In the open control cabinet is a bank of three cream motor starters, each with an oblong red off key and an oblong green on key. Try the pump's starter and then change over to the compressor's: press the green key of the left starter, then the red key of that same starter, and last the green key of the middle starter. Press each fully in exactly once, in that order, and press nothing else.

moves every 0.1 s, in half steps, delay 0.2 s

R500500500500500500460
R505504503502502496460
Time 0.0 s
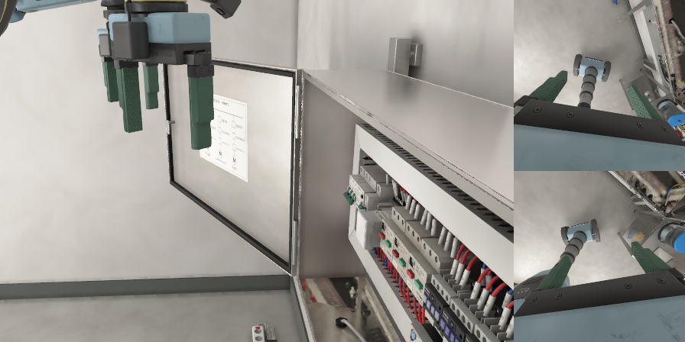C517 R477530372500600499575500434110e460493301 L445534457500600500576500435110e373494468

R515510506504504493460
R528518510507510488460
R541526517511514479460
R550532522512516473460
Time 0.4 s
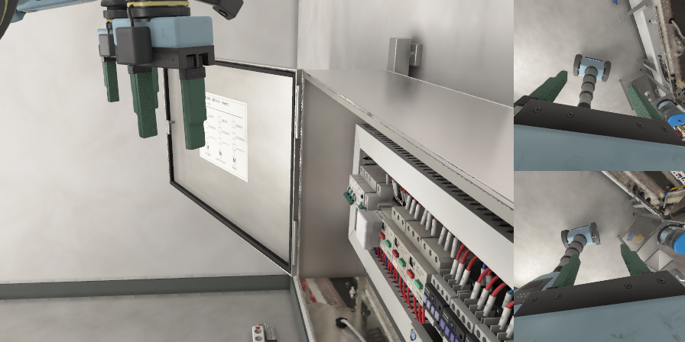C517 R479532373503600501573498432067e460493301 L445534457500600500576500435110e373494468

R553534523512518473460
R553534523514518473469
R552532521514518473500
R553532519514518473500e496496503
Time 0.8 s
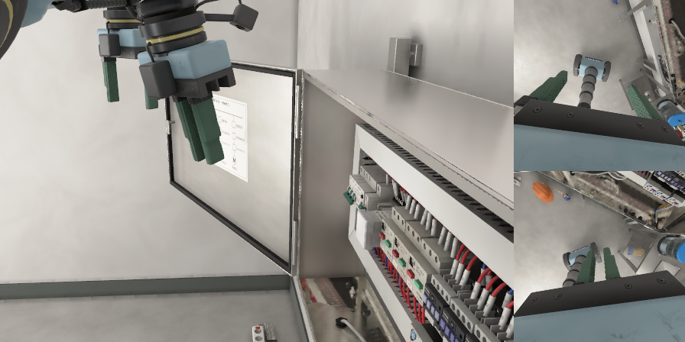C517 R490539377523597508563492423009e461494300 L445534457500600500576500435110e373494468

R552532521515518472500
R552532521513518471500
R552530521512518473500
R552532521514518473500
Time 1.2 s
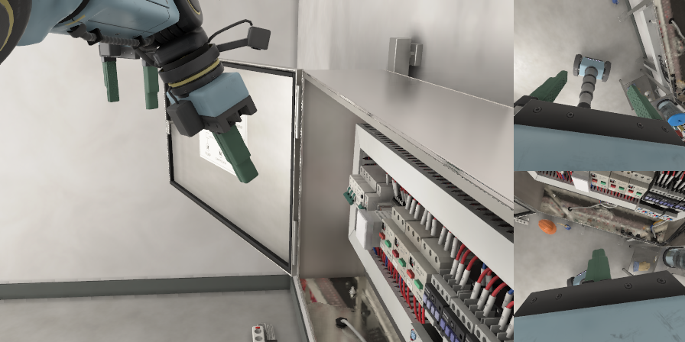C517 R501546382544589514550489414000e461494301 L445534457500600500576500435110e373495468

R552532518515518472500e527506521
R552530518515518472500e540514523
R553530519514518473500e538508536
R552530521512518473500
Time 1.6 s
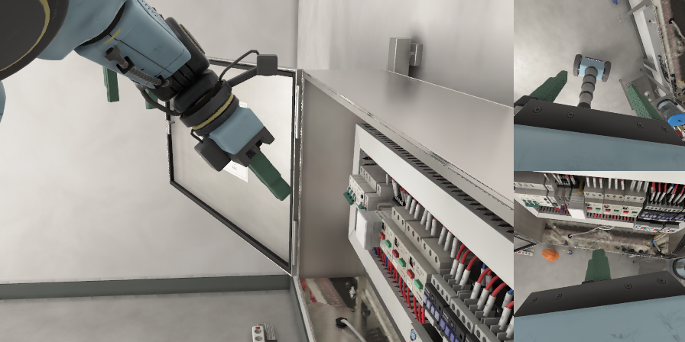C517 R513553386563576515535489407000e464493306 L445534458500600500576500435110e373495468

R549528519513518471500
R549526519515518472500
R550528517514516473500
R544526514512514477500
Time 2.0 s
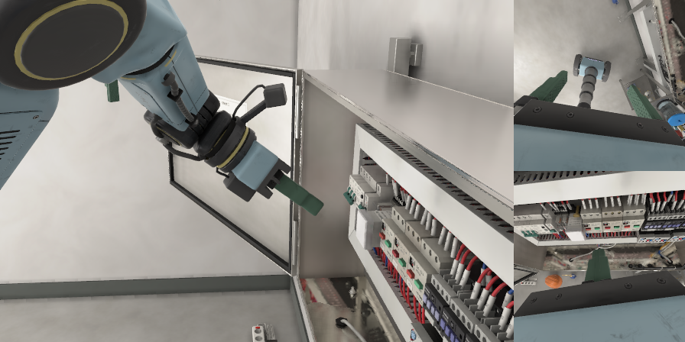C517 R524560390579560511520493402000e472493316 L445534458500600500576500435110e373494468

R535520511510512481500
R525514509507510486500
R515508506506506489500e522520518
R508504502e518522500
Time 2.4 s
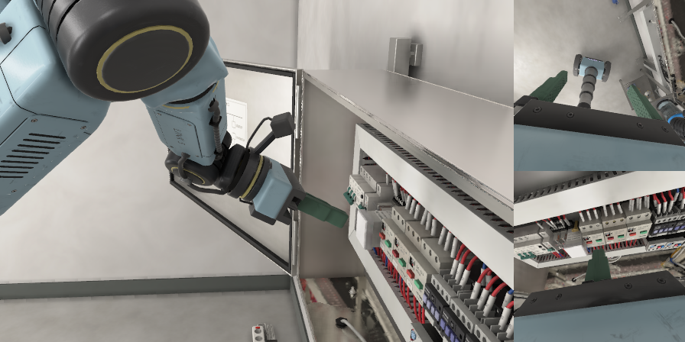C517 R533565393588546507509499400000e480497327 L446534458500600500576500435110e373494468

R504504500501502498500e513520493
Re507514495
R500500500
hold
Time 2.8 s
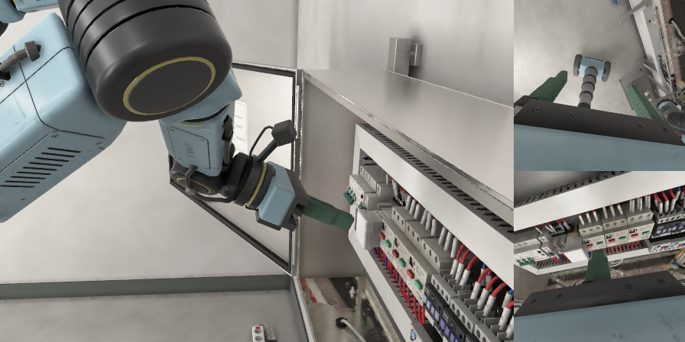C517 R535566394590543506506500400000e484501329 L446534457500600500576500435110e373494468

hold
R503504499
R509516500
R520530501
